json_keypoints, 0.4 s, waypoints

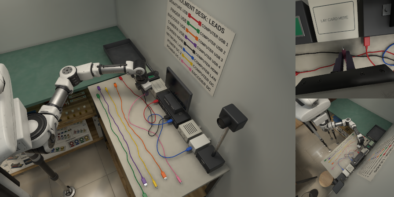R 824 171 46, 18 2 -98, 12 -99 0, 10. Base. Camera 444 -601 976, 30 59 -75, 89 -45 1
{"arm": {"points": [802.9, 168.6, 164.2, 822.3, 185.8, 46.1, 825.8, 156.3, 46.1]}, "base": [0.0, 0.0, 0.000]}

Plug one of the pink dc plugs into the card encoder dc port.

{"arm": {"points": [807.3, 169.3, 150.5, 829.4, 179.8, 32.6, 829.5, 159.8, 32.5]}}
